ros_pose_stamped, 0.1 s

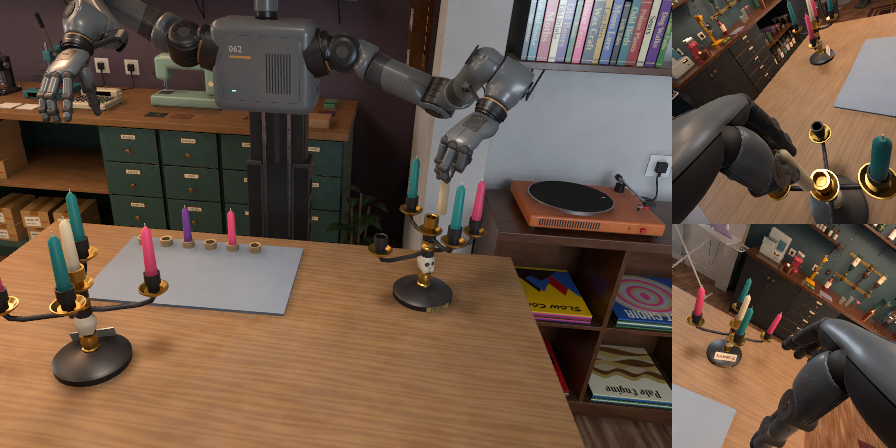R 522 -299 1254, 15 13 -98, 99 -8 14, 96, tips 17 -13 122, 29 106 123, 6 107 125, -18 107 121. L 515 483 1174, -12 -17 -98, -79 61 -1, 9, tips 17 -31 124, 24 -57 125, 6 -57 124, -14 -43 56. Camera 1568 350 1557, -89 -8 -44, -11 99 3
right_pose: {position: {x: 0.5220, y: -0.2991, z: 1.2544}, orientation: {x: 0.727, y: 0.680, z: 0.100, w: 0.004}}
right_gripper: {position: 0.0960}
right_thumb: {thumb_x: 0.0169, thumb_y: -0.0127, thumb_z: 0.1219}
right_index: {index_x: 0.0291, index_y: 0.1060, index_z: 0.1235}
right_middle: {middle_x: 0.0056, middle_y: 0.1070, middle_z: 0.1246}
right_ring: {ring_x: -0.0180, ring_y: 0.1068, ring_z: 0.1211}
left_pose: {position: {x: 0.5147, y: 0.4826, z: 1.1739}, orientation: {x: 0.439, y: -0.892, z: 0.051, w: 0.090}}
left_gripper: {position: 0.0091}
left_thumb: {thumb_x: 0.0167, thumb_y: -0.0311, thumb_z: 0.1238}
left_index: {index_x: 0.0243, index_y: -0.0567, index_z: 0.1253}
left_middle: {middle_x: 0.0056, middle_y: -0.0567, middle_z: 0.1243}
left_ring: {ring_x: -0.0135, ring_y: -0.0426, ring_z: 0.0563}

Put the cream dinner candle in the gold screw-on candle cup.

right_pose: {position: {x: 0.5223, y: -0.2991, z: 1.2542}, orientation: {x: 0.727, y: 0.680, z: 0.100, w: 0.004}}
left_pose: {position: {x: 0.5124, y: 0.4760, z: 1.1728}, orientation: {x: 0.439, y: -0.892, z: 0.051, w: 0.090}}
left_gripper: {position: 0.0000}
left_thumb: {thumb_x: 0.0186, thumb_y: -0.0463, thumb_z: 0.1189}
left_index: {index_x: 0.0234, index_y: -0.0470, index_z: 0.1217}
left_middle: {middle_x: 0.0056, middle_y: -0.0511, middle_z: 0.1216}
left_ring: {ring_x: -0.0134, ring_y: -0.0423, ring_z: 0.0566}
